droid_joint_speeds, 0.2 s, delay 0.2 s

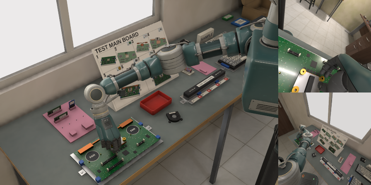R joints 71 -9 -84 35 104 -83 -99, 539 163 855, 6 -6 -100, -75 66 -9, 17, tips 15 31 125, 23 62 125, 6 63 125, -10 40 66, -22 39 60. Torso joints 731. Base. Camera 189 948 1802, 23 -75 -63, -96 -29 0

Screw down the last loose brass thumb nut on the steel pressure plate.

[-0.01, -0.37, 0.22, -0.71, -0.31, -0.22, -0.68, 0.83, 0.000, 0.000, 0.000, 0.000, 0.000, 0.000, 0.000, 0.000, 0.000, 0.000, 0.000, 0.000, 0.000, 0.000, 0.000, 0.006, 0.000, 0.000, 0.00]
